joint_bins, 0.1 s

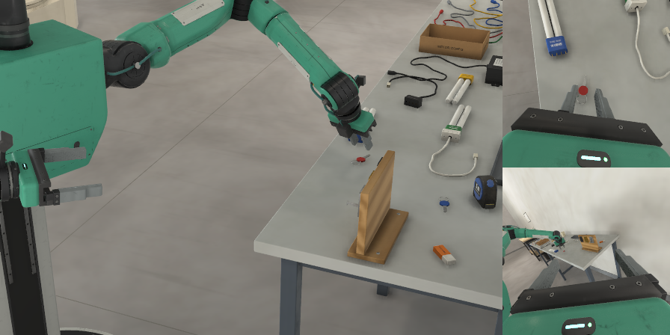R joints 26 17 1 138 -99 77 -4, 459 -98 1153, 35 93 -7, 93 -35 -13, 110. L joints 12 104 -38 100 -114 71 110, 393 762 907, -4 53 -85, 100 8 0, 34. Torso joints 603. Base. Camera 1593 -782 1825, -64 62 -46, 69 72 1

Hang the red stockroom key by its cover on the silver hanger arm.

128 128 128 128 128 128 128 255 127 126 125 126 126 123 129 78 128 128 128 128
